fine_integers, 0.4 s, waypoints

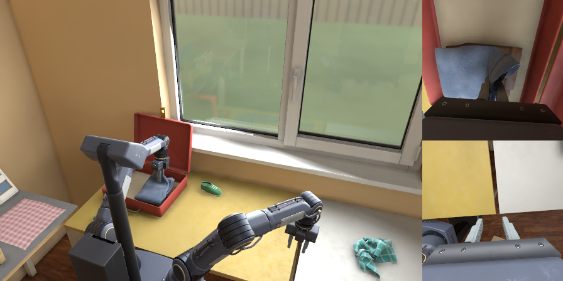R 279 -542 203, 0 10 -100, 1 -100 -10, 44. L 598 257 69, -22 1 -97, 97 -5 -22, 12. Base. Camera -674 -630 1245, 78 35 -52, 39 -92 -3
27860,-54172,20270,-30417,-90,-13,4382,59795,25674,6939,-21567,-20439,2375,1154,0,0,0

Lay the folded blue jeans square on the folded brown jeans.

27923,-54194,20249,-30464,-96,6,4382,59795,25674,6339,-21555,-20501,2245,682,-27,1,1
